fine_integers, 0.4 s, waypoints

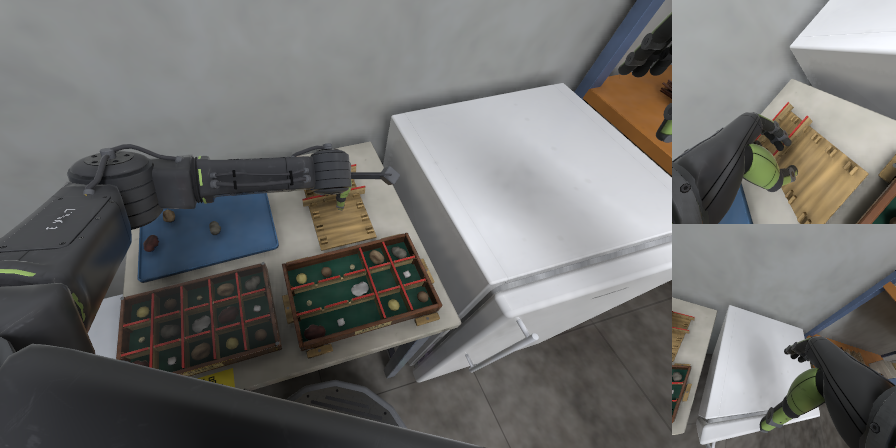R 471 -260 442, 0 0 -100, 100 0 0, 96, tips 15 -12 123, 21 106 124, 4 106 125, -13 107 122, -28 104 102. L 549 96 76, 0 -1 -100, -99 -17 0, 30, tips 15 -24 124, 23 -69 126, 7 -69 125, -10 -40 66, -21 -39 60. Base. Head 12 56. Camera 93 13 659, 54 11 -83, 20 -98 0
47127,-26016,44238,-22205,-22192,9,9600,1493,-1202,12307,2112,10564,12425,394,10632,12533,-1255,10667,12163,-2815,10435,10223,54871,9633,7634,23954,-20199,175,3036,1497,-2393,12413,2336,-6919,12576,650,-6938,12513,-958,-4041,6579,-2147,-3911,5977,0,0,0,2037,9796

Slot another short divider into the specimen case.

47138,-26043,44241,-22209,-22199,19,9600,1492,-1200,12307,2112,10562,12425,393,10631,12533,-1256,10666,12164,-2816,10434,10224,59155,12158,6418,26672,-16534,-61,3065,1496,-2404,12413,2300,-6940,12576,647,-7014,12508,-961,-4055,6580,-2118,-3920,5919,6,18,-5,2039,9796
